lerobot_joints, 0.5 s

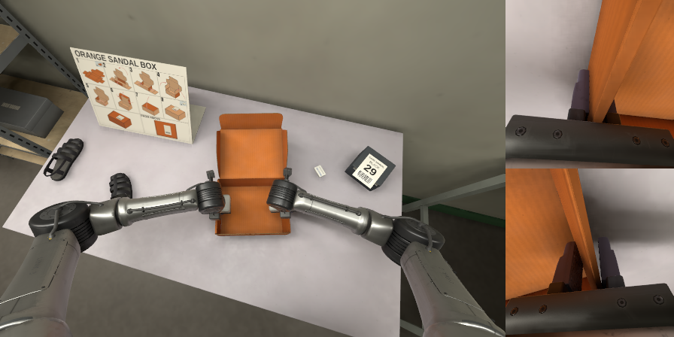R joints 33 28 -75 104 35 -99 69, 364 -117 49, 0 -21 -98, 2 -98 21, 23. L joints 44 34 -89 107 45 -78 78, 360 120 39, 0 0 -100, 2 -100 0, 6. Torso joints 480. Base. Head 0 69. Camera 216 0 803, 36 0 -93, 0 -100 0
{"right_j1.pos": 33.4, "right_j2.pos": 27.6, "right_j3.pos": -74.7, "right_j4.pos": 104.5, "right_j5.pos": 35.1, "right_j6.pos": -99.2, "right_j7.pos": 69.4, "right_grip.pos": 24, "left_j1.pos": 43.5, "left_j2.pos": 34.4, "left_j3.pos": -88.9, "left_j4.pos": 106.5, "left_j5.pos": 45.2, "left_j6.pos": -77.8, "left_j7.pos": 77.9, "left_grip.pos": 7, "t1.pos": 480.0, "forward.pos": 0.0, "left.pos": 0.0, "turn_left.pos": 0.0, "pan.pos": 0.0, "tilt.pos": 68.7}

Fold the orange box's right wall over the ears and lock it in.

{"right_j1.pos": 34.4, "right_j2.pos": 25.1, "right_j3.pos": -77.4, "right_j4.pos": 101.4, "right_j5.pos": 32.6, "right_j6.pos": -104.9, "right_j7.pos": 70.5, "right_grip.pos": 27, "left_j1.pos": 43.2, "left_j2.pos": 34.2, "left_j3.pos": -89.1, "left_j4.pos": 106.2, "left_j5.pos": 44.9, "left_j6.pos": -77.6, "left_j7.pos": 78.0, "left_grip.pos": 6, "t1.pos": 479.4, "forward.pos": 0.0, "left.pos": -0.1, "turn_left.pos": 0.0, "pan.pos": -0.1, "tilt.pos": 68.7}
